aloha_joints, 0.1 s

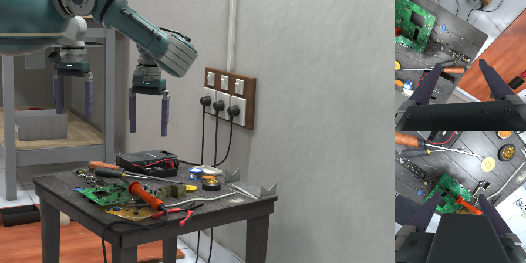R joints 11 58 -29 126 56 -97 45, 240 -253 170, 0 0 -100, 0 -100 0, 80. L joints 66 6 -88 103 67 -95 96, 240 -26 201, 0 0 -100, 0 100 0, 80. Torso joints 316. Camera -1234 -921 504, 92 33 -20, 34 -94 3
[1.151, 0.097, -1.528, 1.804, 1.164, -1.664, 1.679, 1.00, 0.199, 1.011, -0.502, 2.201, 0.977, -1.695, 0.791, 1.00, 0.316]

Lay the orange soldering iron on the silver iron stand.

[1.152, 0.097, -1.525, 1.806, 1.166, -1.667, 1.679, 1.00, 0.203, 1.013, -0.501, 2.205, 0.983, -1.700, 0.793, 1.00, 0.291]
